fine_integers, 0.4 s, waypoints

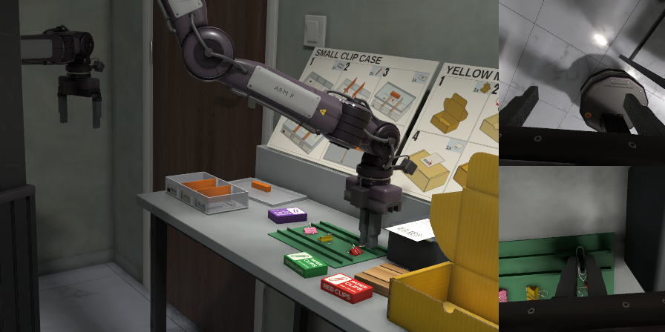R 299 -615 819, 0 0 -100, -43 -91 0, 10. L 432 278 932, 0 0 -100, 0 -100 0, 110. Base. Camera -912 -1031 1274, 84 48 -24, 50 -86 4
29895,-61478,81884,30649,-6844,-72,1037,43166,27816,93213,-31407,-2,32,11000,0,0,0

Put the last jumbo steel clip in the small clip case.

29846,-60844,85007,30650,-6846,-74,38,43172,27804,93214,-31416,-1,33,11000,-12,-15,-1
